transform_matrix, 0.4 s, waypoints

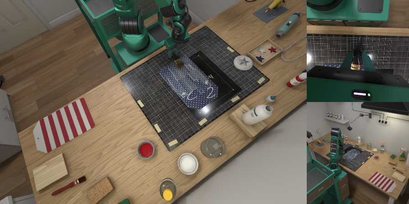R 494 68 20, -21 3 -98, 12 99 0, 35. Camera 982 -319 775, -36 13 -92, 55 83 -9
matrix: -0.971 0.122 -0.208 0.494 0.119 0.993 0.026 0.068 0.209 0.000 -0.978 0.020; gripper: 0.035

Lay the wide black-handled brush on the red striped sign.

matrix: -0.970 0.124 -0.211 0.495 0.122 0.992 0.024 0.068 0.212 -0.003 -0.977 0.019; gripper: 0.025
